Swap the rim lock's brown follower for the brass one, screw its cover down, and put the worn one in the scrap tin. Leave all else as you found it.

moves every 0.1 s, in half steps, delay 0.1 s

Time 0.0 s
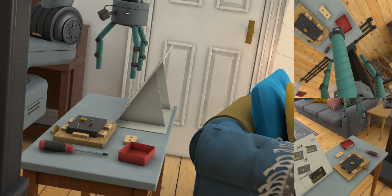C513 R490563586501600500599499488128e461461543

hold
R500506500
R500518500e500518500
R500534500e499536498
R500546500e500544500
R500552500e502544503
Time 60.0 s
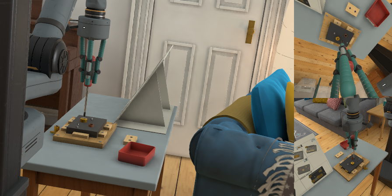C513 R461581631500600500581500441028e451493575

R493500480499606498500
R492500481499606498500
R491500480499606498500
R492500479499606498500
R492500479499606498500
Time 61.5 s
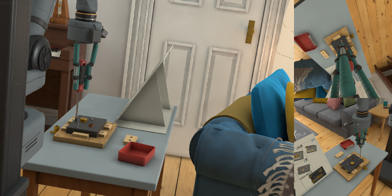C513 R456583619500600500401500488028e441486567

R500504500500516500500
hold
hold
hold
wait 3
R503506505500538500500
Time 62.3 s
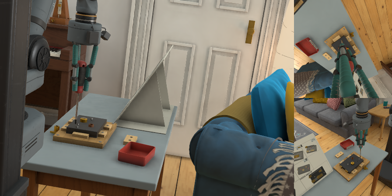C513 R456584619500600500400500499028e441486567

R507512510500568500500
R506512508500550500500
R502510503
R500510500
R500510500502492499500
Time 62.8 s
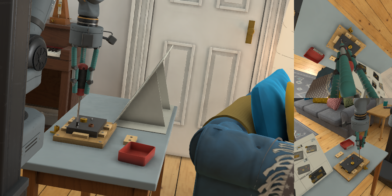C513 R457587620500600500405500532028e441488570

R500510500500450500500
R501510502500406500500
R501510502500386500500
R503510500501382502500
R503510500501382502500
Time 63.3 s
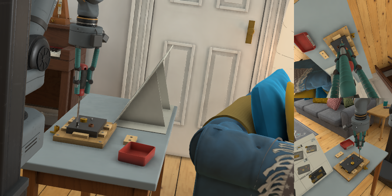C513 R457587620500600500403500475028e442487570

R501510502501382502500
R501510502500382500500
R501508502500382500500
R501508502501382502500
R501508502501382502500
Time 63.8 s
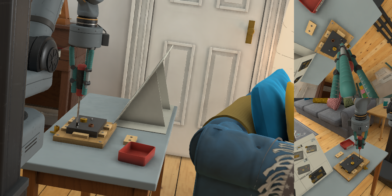C513 R457587620500600500480500402028e445487569

R501508502501382502500
R500508503500380500500
R500508503500380500500
R500508503501382502500
R501508502501382502500
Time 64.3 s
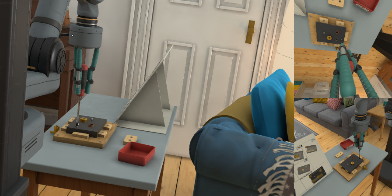C513 R457587621501600500579499438028e448488568

R500508500501382502500
R498508501500382500500
R498508501500382500500
R500508500500380500500
R500508500501382502500
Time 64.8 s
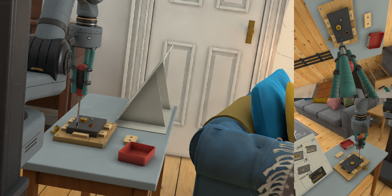C513 R457587621501600500591500543028e450488567

R500508500498382501500
R500508500500380500500
R500508500500382500500
R502506499500392500500
R502500499500430500500
